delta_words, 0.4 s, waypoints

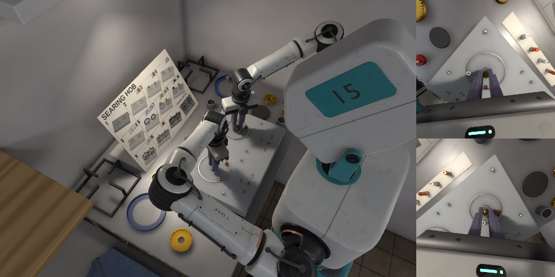R 112 950 741, 0 100 1, 95 0 30, 16. L 13 952 559, -1 100 0, -43 0 90, 16. Base. Camera 1032, -1 81 58, 100 1 0

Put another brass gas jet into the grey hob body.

R down 2 cw 49 close 16 L right 4 down 2 away 1 cw 49 close 16 B500500500
